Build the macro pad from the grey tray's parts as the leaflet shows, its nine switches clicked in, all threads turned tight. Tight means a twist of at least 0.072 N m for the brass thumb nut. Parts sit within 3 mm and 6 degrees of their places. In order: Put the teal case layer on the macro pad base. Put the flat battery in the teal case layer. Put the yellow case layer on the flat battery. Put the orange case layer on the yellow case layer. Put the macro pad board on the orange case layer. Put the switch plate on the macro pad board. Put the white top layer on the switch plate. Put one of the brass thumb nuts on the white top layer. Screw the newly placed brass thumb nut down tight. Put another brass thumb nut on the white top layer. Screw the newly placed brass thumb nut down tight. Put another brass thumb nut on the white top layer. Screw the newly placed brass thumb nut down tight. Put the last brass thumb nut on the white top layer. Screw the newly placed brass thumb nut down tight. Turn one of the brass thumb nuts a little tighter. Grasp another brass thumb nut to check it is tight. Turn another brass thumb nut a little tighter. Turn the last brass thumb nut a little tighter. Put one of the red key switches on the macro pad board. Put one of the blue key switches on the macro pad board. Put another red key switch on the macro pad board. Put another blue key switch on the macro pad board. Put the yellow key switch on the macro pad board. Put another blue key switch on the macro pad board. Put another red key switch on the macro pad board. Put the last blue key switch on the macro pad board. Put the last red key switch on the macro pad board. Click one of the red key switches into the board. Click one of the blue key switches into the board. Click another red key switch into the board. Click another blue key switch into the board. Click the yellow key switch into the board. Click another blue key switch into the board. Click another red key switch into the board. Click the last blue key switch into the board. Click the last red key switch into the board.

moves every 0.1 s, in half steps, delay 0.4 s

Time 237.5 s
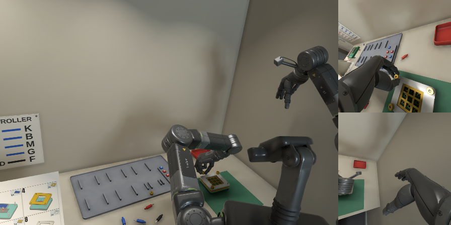C523 R620571488500600500515500599096t515488623i521606624m504606625r487607622l472604602e652576418 L557677503500600500594500467007t515465624i524442625m506443625r490457556l478458551e515611457

L501510496502506501500
L501506498502516501500
L499506497500528500500
L499506497500536500500
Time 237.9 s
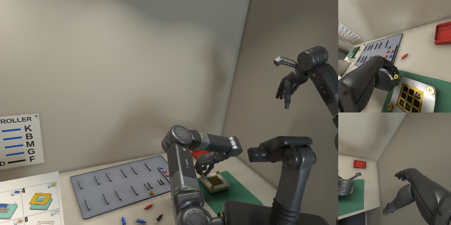C523 R620571488500600500515500599096t515488623i521606624m504606625r487607622l472604602e652576418 L557679503498600502594502466007t515465624i524442625m506443625r490457556l478458551e515611457

L499508497500538500500
L501508498500534500500t501490497
L501508498498526499500
hold
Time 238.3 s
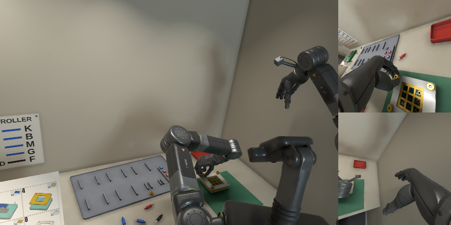C523 R621571488500600500515500599096t515488623i521606624m504606625r487607622l472604602e652576418 L557680502498600503590503457007t515465624i524442625m506443625r490457556l478458551e513612457

hold
L501506496499502502500
hold
hold
